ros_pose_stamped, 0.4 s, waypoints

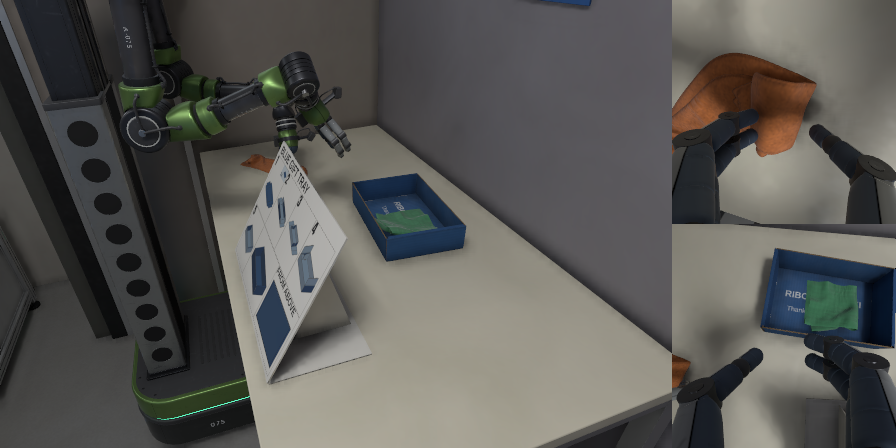R 462 -224 201, 50 0 -87, 16 -98 9, 42, tips 0 -30 145, 12 29 147, -12 29 146. L 379 25 38, 0 23 -97, -2 -97 -23, 53, tips 0 35 145, 12 -34 147, -12 -35 147. Base. Camera 156 -1223 625, 24 81 -53, 95 -30 -4
right_pose: {position: {x: 0.4624, y: -0.2241, z: 0.2011}, orientation: {x: 0.962, y: 0.087, z: 0.256, w: 0.021}}
right_gripper: {position: 0.0422}
right_thumb: {thumb_x: 0.0000, thumb_y: -0.0305, thumb_z: 0.1453}
right_index: {index_x: 0.0115, index_y: 0.0287, index_z: 0.1466}
right_middle: {middle_x: -0.0115, middle_y: 0.0290, middle_z: 0.1465}
left_pose: {position: {x: 0.3786, y: 0.0251, z: 0.0383}, orientation: {x: -0.993, y: 0.008, z: 0.001, w: 0.115}}
left_gripper: {position: 0.0526}
left_thumb: {thumb_x: 0.0000, thumb_y: 0.0352, thumb_z: 0.1453}
left_index: {index_x: 0.0115, index_y: -0.0342, index_z: 0.1470}
left_middle: {middle_x: -0.0115, middle_y: -0.0348, middle_z: 0.1470}
base: {forward: 0.0000, left: 0.0000, turn_left: 0.000}

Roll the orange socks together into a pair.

right_gripper: {position: 0.0429}
right_thumb: {thumb_x: 0.0000, thumb_y: -0.0307, thumb_z: 0.1456}
right_index: {index_x: 0.0115, index_y: 0.0288, index_z: 0.1467}
right_middle: {middle_x: -0.0115, middle_y: 0.0298, middle_z: 0.1469}
left_pose: {position: {x: 0.3781, y: 0.0227, z: 0.0232}, orientation: {x: -0.996, y: 0.013, z: -0.003, w: 0.084}}
left_index: {index_x: 0.0115, index_y: -0.0347, index_z: 0.1470}
left_middle: {middle_x: -0.0115, middle_y: -0.0344, middle_z: 0.1470}
base: {forward: 0.0000, left: -0.0001, turn_left: 0.000}
